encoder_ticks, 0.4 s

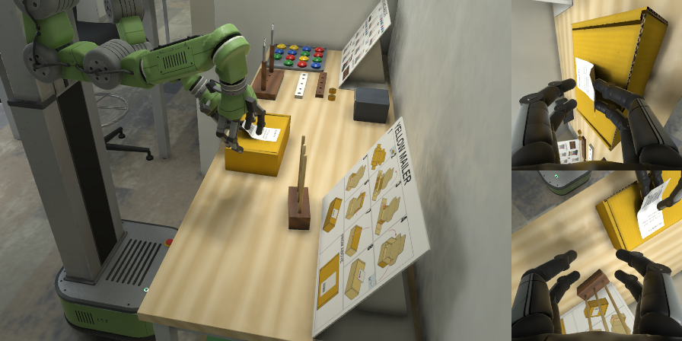R joints 9 -10 91 31 69 -139 -13, 536 -211 1022, 9 24 -97, 45 86 25, 56, tips 19 -36 147, 18 36 147, -18 37 147, -18 -36 147. L joints -46 -23 40 93 -10 -90 72, 496 -23 949, 77 3 -64, -64 -3 -77, 25, tips 19 2 145, 18 -38 146, -18 -40 148, -18 4 145. Torso joints 754. Base. Camera 738 -1127 1583, -15 80 -58, 98 19 2
2155,1934,3085,2400,2828,462,1901,56,19,-36,147,18,36,147,-18,37,147,-18,-36,147,1529,1790,2504,3112,1940,1026,2871,25,19,2,145,18,-38,146,-18,-40,148,-18,4,145,754,0,0,2048

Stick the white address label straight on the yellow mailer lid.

2155,1935,3088,2397,2829,461,1902,56,19,-36,147,18,36,147,-18,36,147,-18,-36,147,1604,1872,2570,3035,2216,787,2866,25,19,2,145,18,-39,146,-18,-40,147,-18,4,145,753,0,0,2048
